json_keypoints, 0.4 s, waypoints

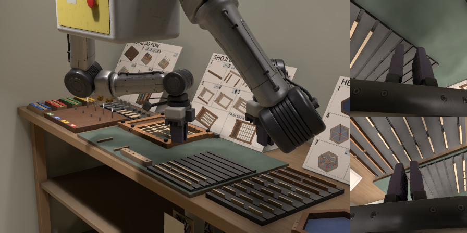R 305 -219 155, 0 1 -100, -96 27 0, 9. L 272 107 84, 0 -1 -100, 87 50 0, 17. Base. Camera -652 -1125 581, 57 78 -27, 80 -59 -1
{"right": {"points": [304.5, -220.0, 275.4, 318.9, -223.2, 155.4, 291.2, -215.6, 155.3]}, "left": {"points": [271.6, 107.8, 203.7, 288.1, 116.5, 83.7, 256.0, 98.0, 83.7]}, "base": [0.0, 0.0, 0.000]}

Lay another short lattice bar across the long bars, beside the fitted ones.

{"right": {"points": [304.5, -220.2, 275.4, 319.2, -223.5, 155.5, 290.9, -215.7, 155.4]}, "left": {"points": [209.9, -0.8, 184.9, 229.0, -0.5, 65.0, 192.0, -1.6, 64.9]}}
